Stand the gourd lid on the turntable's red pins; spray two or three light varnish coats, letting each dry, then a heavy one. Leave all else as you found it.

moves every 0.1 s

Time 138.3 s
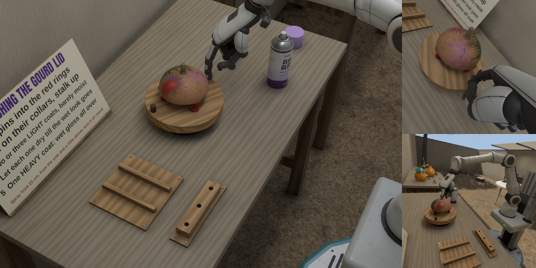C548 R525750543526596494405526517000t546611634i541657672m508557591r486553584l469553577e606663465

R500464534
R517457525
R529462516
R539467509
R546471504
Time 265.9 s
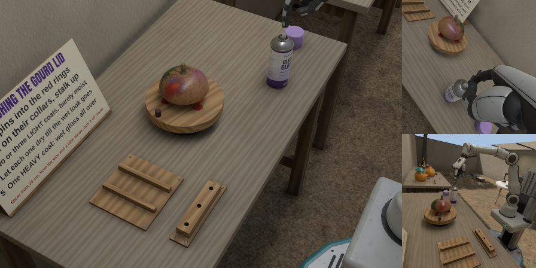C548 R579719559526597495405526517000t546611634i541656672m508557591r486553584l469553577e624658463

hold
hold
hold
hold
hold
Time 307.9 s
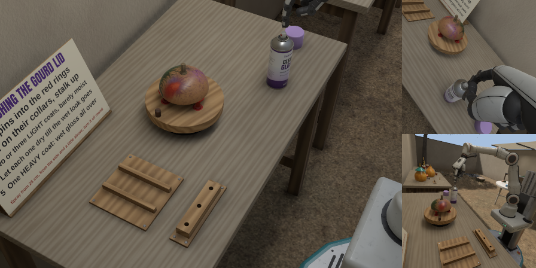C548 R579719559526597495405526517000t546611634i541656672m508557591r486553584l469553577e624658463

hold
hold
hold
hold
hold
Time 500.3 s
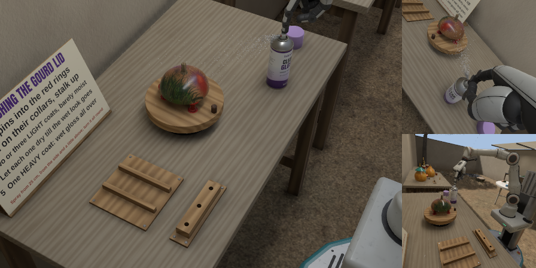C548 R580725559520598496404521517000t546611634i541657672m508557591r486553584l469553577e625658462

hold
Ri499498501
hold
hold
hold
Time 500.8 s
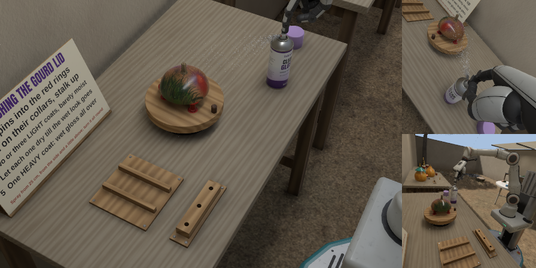C548 R580725559520598496404521517000t546611634i541656672m508557591r486553584l469553577e625658462

hold
hold
Ri499497501
hold
hold
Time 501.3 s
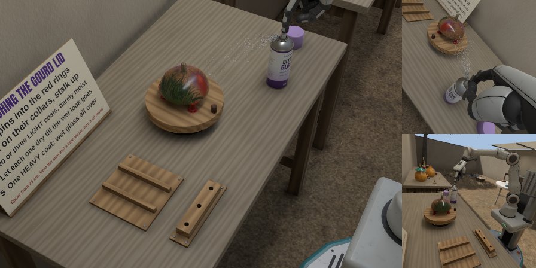C548 R580725559520598496404521517000t546611634i541656672m508557591r486553584l469553577e625658462

hold
hold
hold
hold
hold
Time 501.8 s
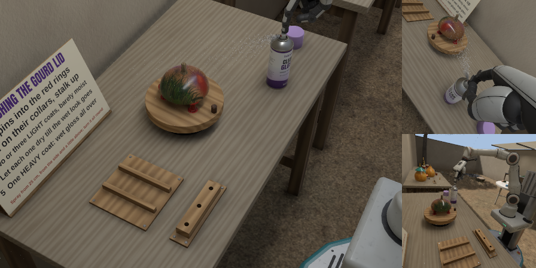C548 R580725559520598496404521517000t546611634i541656672m508557591r486553584l469553577e625658462

hold
hold
hold
hold
Ri498497501
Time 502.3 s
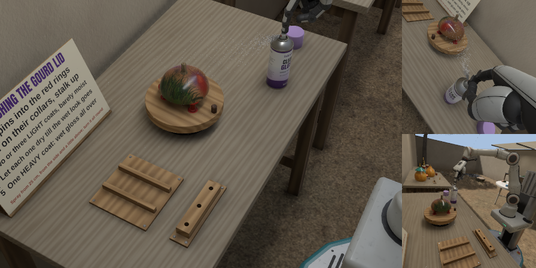C548 R580725559520598496404521517000t546611634i541656672m508557591r486553584l469553577e625658462

hold
hold
hold
hold
hold
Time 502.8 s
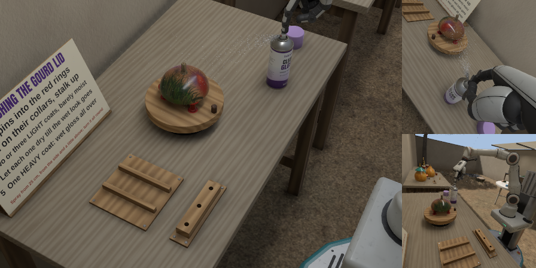C548 R580725559520598496404521517000t546611634i541656672m508557591r486553584l469553577e625658462

Ri499497501
hold
hold
hold
hold
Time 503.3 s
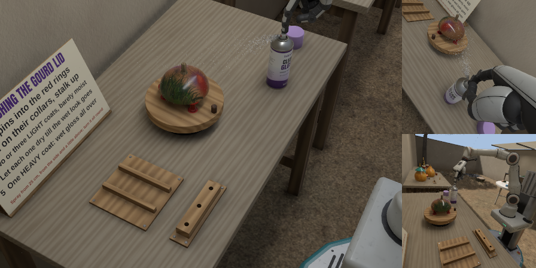C548 R580725559520598496404521517000t546611634i541656672m508557591r486553584l469553577e625658462

hold
hold
hold
hold
hold
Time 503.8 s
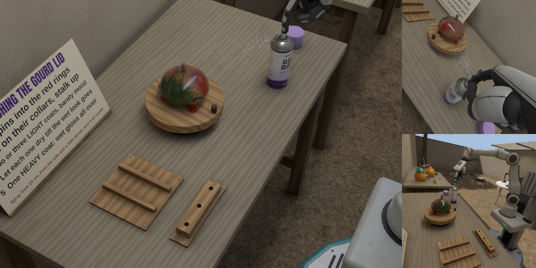C548 R580725559520598496404521517000t546611634i541656672m508557591r486553584l469553577e625658462

hold
Ri499496502
hold
hold
hold
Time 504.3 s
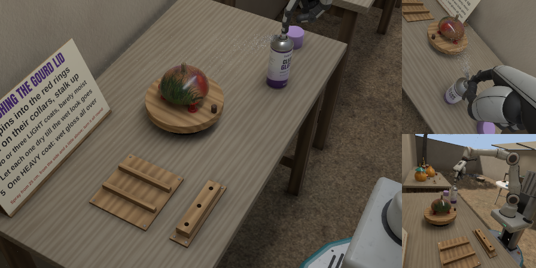C548 R580725559520598496404521517000t546611634i541656672m508557591r486553584l469553577e625658462

hold
hold
hold
hold
hold
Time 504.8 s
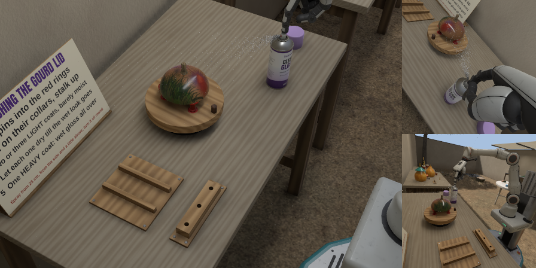C548 R580725559520598496404521517000t546611634i541656672m508557591r486553584l469553577e625658462

hold
hold
hold
hold
R499496499
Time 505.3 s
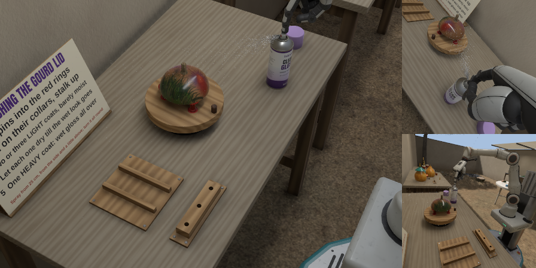C548 R580725559520598496404521517000t546611634i541656672m508557591r486553584l469553577e625658462

R496484498
R492480493
R487480486i501502499
R480488474i501503499
R471497463i501503499
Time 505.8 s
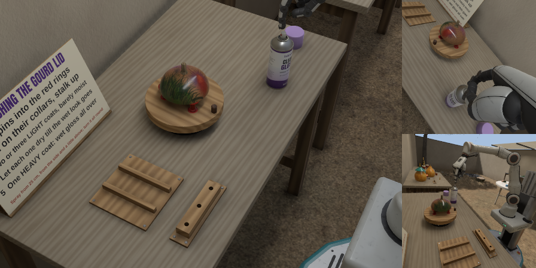C548 R574717553525597495405526517000t546611634i541654673m508557591r486553584l469553577e624657458

R468505457
R468510455
R469514455
R469515456
R470515458
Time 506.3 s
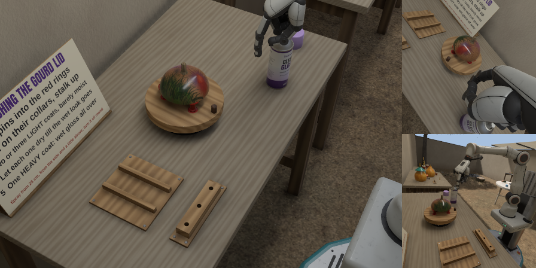C548 R556723529527596496405527517000t546611634i541656673m508557591r486553584l469553577e626654444

R470516457
R470517456
R470516457
R469517459
R469519463
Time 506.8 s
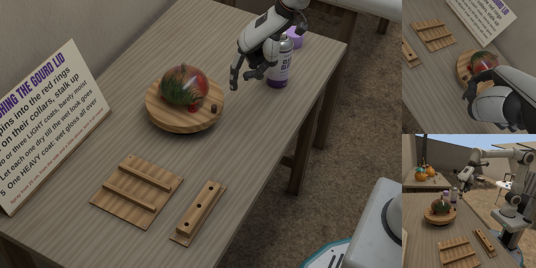C548 R539732507527596496405527517000t546611634i541656673m508557591r486553584l469553577e628653437

R466526476
R466531492
R473531503
R484526507
R495522509
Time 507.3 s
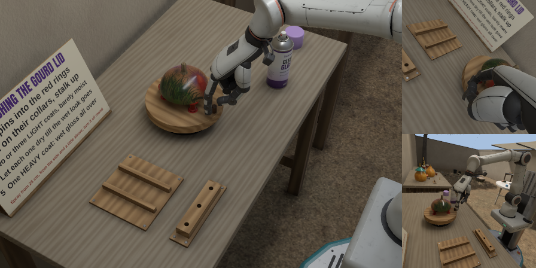C548 R524747501527596495405527517000t546611634i541656673m508557591r486553584l469553577e619655443

R504519512
R516511522
R524503533
R523501544
R515501552
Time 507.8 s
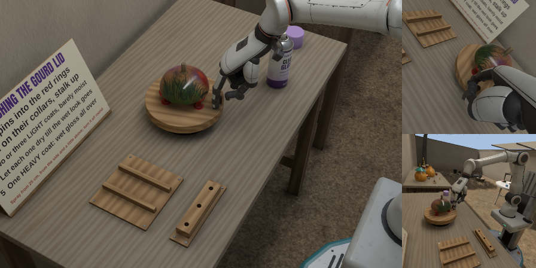C548 R531752515524597495405525517000t546611634i541656673m508557591r486553584l469553577e618655448

R502501555i499500500
R492499554
R490489550
R495476543
R507464535
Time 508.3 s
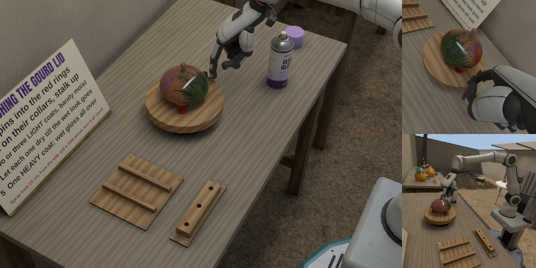C548 R529748542526597494405526517000t546611634i541656672m508557591r486553584l469553577e608662465

R519458527
R532460518
R541465511
R546469507
R547470505
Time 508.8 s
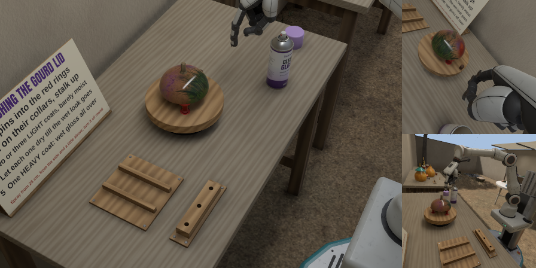C548 R546728551525597496405525517000t546611634i541656672m508557591r486553584l469553577e614661464

R549470505
R549472506
R548483510
R546495513
R538504512
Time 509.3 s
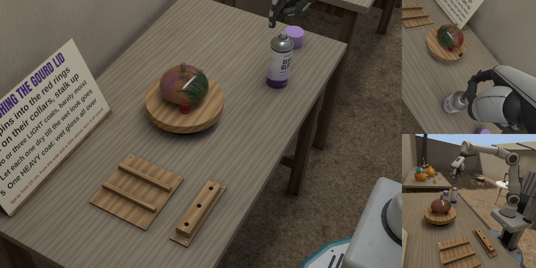C548 R572717556525597496405525517000t546611634i541656672m508557591r486553584l469553577e622658462

R525506508
R513505505
R504502501
R501500499
hold
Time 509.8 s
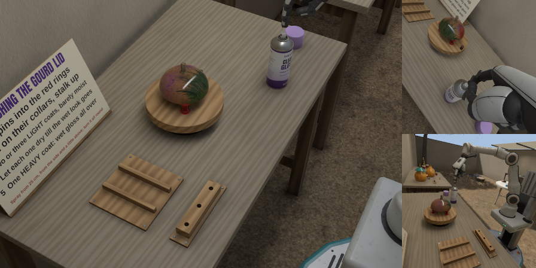C548 R579719559526597495405526517000t546611634i541656672m508557591r486553584l469553577e624658463

hold
R500503499
R501509499
R503518499
R505523499
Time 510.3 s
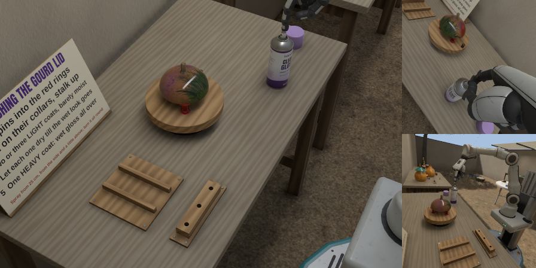C548 R579723559526596495405526517000t546611634i541656672m508557591r486553584l469553577e624658463

R504516500
hold
hold
Ri500498500
hold
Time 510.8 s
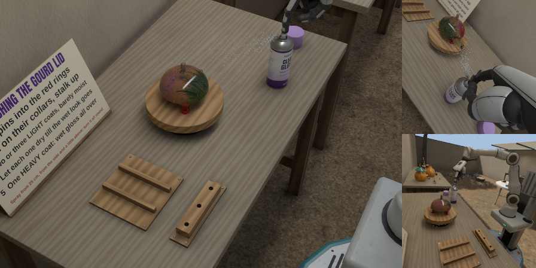C548 R580725559521598496404521517000t546611634i541657672m508557591r486553584l469553577e625658462

hold
Ri499498501
Ri499497502
hold
hold
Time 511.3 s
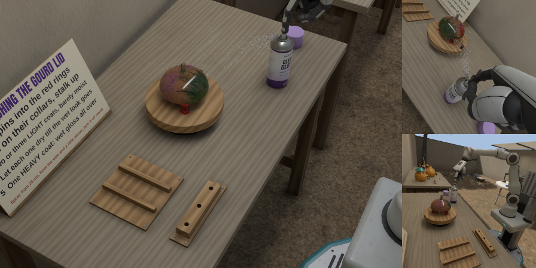C548 R580725559520598496404521517000t546611634i541656672m508557591r486553584l469553577e625658462

hold
Ri498498501
hold
hold
Ri499497501
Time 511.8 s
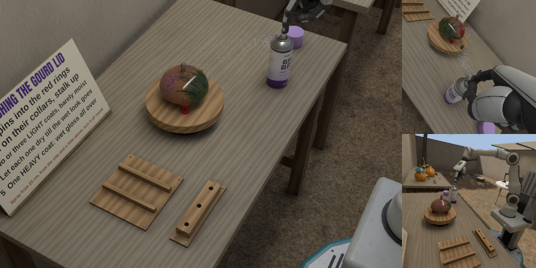C548 R580725559520598496404521517000t546611634i541656672m508557591r486553584l469553577e625658462

hold
hold
hold
hold
hold
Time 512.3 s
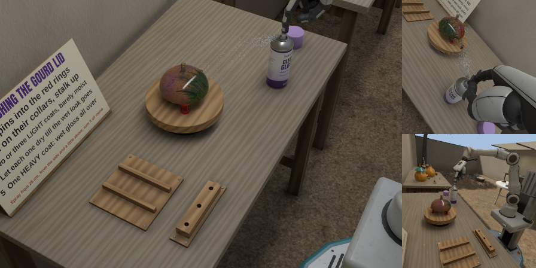C548 R580725559520598496404521517000t546611634i541656672m508557591r486553584l469553577e625658462

hold
hold
hold
hold
hold
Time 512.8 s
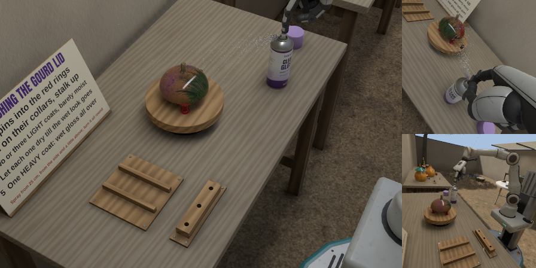C548 R580725559520598496404521517000t546611634i541656672m508557591r486553584l469553577e625658462

hold
hold
hold
hold
hold
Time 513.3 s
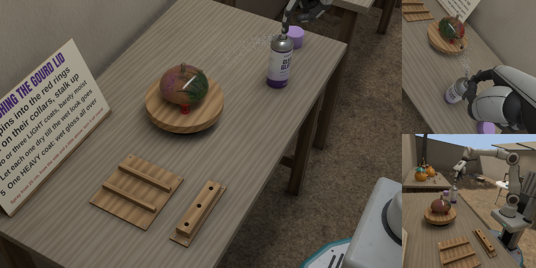C548 R580725559520598496404521517000t546611634i541656672m508557591r486553584l469553577e625658462

hold
hold
hold
Ri498497502
hold
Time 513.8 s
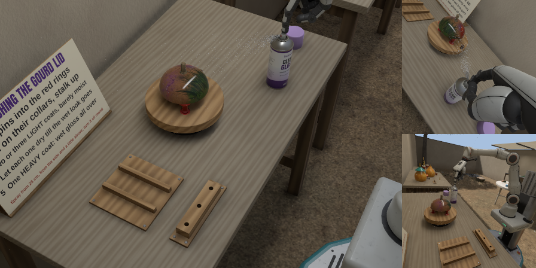C548 R580725559520598496404521517000t546611634i541656672m508557591r486553584l469553577e625658462

hold
hold
Ri499499500
hold
hold
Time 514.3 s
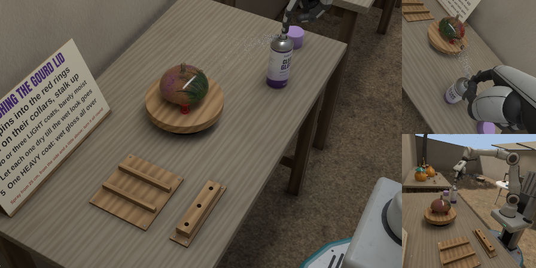C548 R580725559520598496404521517000t546611634i541657672m508557591r486553584l469553577e625658462

Ri499497501
hold
hold
hold
Ri499497501
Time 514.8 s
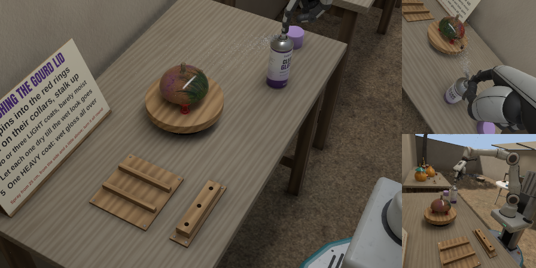C548 R580725559520598496404521517000t546611634i541656672m508557591r486553584l469553577e625658462

hold
hold
hold
hold
hold
